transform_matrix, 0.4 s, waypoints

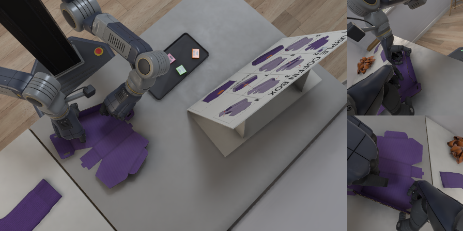R 410 -4 11, -37 13 -92, 87 -29 -39, 29, tips 16 17 107, 16 78 108, 6 43 74, -10 40 66, -21 39 60. L 446 125 29, 0 -7 -100, 0 100 -7, 30, tips 17 -15 107, 16 -77 108, 6 -43 74, -10 -40 66, -22 -39 59. Base. Camera 758 126 916, -22 14 -97, 54 84 0
right matrix: 0.318 0.873 -0.371 0.410 0.948 -0.289 0.133 -0.004 0.010 -0.394 -0.919 0.011; gripper: 0.029; thumb: 0.016 0.017 0.107; index: 0.016 0.078 0.108; middle: 0.006 0.043 0.074; ring: -0.010 0.040 0.066; little: -0.021 0.039 0.060
left matrix: -1.000 -0.001 0.002 0.446 -0.001 0.998 -0.065 0.125 -0.002 -0.065 -0.998 0.029; gripper: 0.030; thumb: 0.017 -0.015 0.107; index: 0.016 -0.077 0.108; middle: 0.006 -0.043 0.074; ring: -0.010 -0.040 0.066; little: -0.022 -0.039 0.059
base: 0.000 0.000 0.000

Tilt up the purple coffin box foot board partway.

right matrix: 0.315 0.861 -0.400 0.408 0.949 -0.284 0.135 -0.004 0.002 -0.422 -0.907 0.002; gripper: 0.036; thumb: 0.016 0.017 0.106; index: 0.014 0.093 0.111; middle: 0.006 0.044 0.074
left matrix: -1.000 -0.006 0.004 0.449 -0.006 0.998 -0.065 0.125 -0.004 -0.065 -0.998 0.042; gripper: 0.026; thumb: 0.016 -0.019 0.105; middle: 0.006 -0.044 0.075; little: -0.021 -0.039 0.059
